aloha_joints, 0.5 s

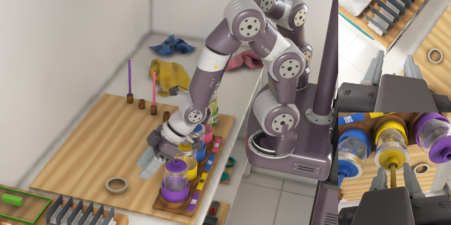R joints -52 16 35 101 -34 22 -97, 336 86 193, 27 0 -96, 0 100 0, 34. L joints 27 0 31 130 1 -17 0, 382 353 249, 51 26 -82, 46 -89 1, 42. Torso joints 740. Base. Camera -24 1515 1211, 24 -81 -53, -96 -29 2
[0.467, 0.008, 0.550, 2.268, 0.009, -0.300, 0.004, 0.44, -0.906, 0.280, 0.604, 1.759, -0.597, 0.391, -1.695, 0.36, 0.740, 0.000, 0.000, 0.000]

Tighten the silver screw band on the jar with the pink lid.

[0.466, 0.009, 0.550, 2.268, 0.010, -0.300, 0.003, 0.44, -0.875, 0.139, 0.491, 1.820, -0.482, 0.444, -1.770, 0.96, 0.740, 0.000, 0.000, 0.000]
